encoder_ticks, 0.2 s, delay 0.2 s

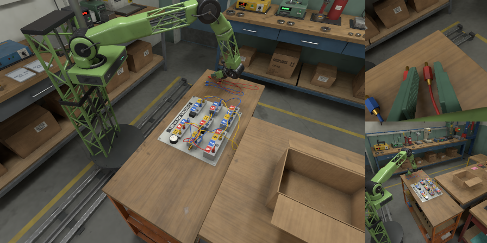R joints -17 74 81 49 72 23, 783 401 17, -62 55 -55, 66 75 0, 26. Torso joints 816. Base. Camera 768 -945 883, -12 67 -73, 99 17 0
1855,2885,2972,2600,2864,2305,26,816,0,0,2048

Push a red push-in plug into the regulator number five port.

1854,2890,2970,2602,2861,2302,26,816,0,0,2048
